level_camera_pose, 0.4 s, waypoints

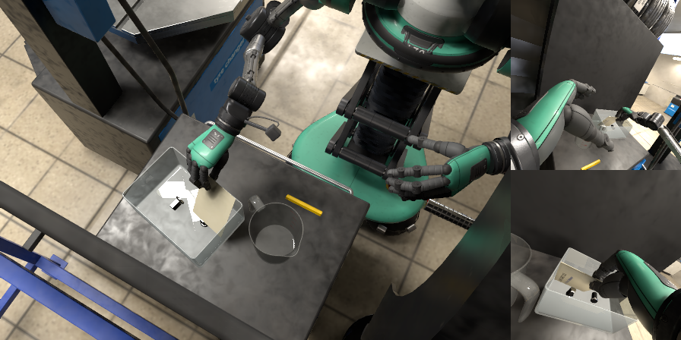R -129 930 364, -16 92 -35, -68 -36 -64, 0, tips 14 43 124, 18 53 125, 5 54 125, -11 43 118, -27 51 109. L 250 729 332, -84 39 37, 51 36 78, 96, tips 15 12 123, 21 -106 124, 4 -106 125, -13 -107 122, -28 -104 102. Camera 1826, -2 92 39, 100 3 0
R468732341484592465432464436000t500500500i500500500m500500500r500500500l500500500 L563682333416539537551536578096t500500500i500500500m500500500r500500500l500500500

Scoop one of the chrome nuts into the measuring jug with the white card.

R468733341486593467431467435000t510527487i501484492m500489494r500501500l500501500
